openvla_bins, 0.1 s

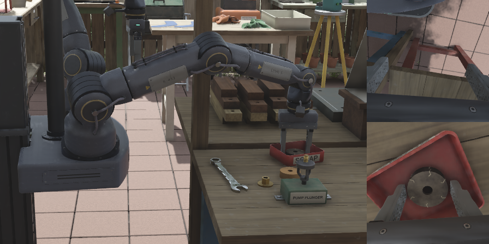R 337 84 1808, -1 96 29, -100 -3 4, 62. L -156 -217 1951, -2 96 29, -20 -29 94, 110. Base. Camera 629, 2 -96 -29

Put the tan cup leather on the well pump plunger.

128 118 123 128 128 128 144 128 128 128 128 128 128 255 128 128 128
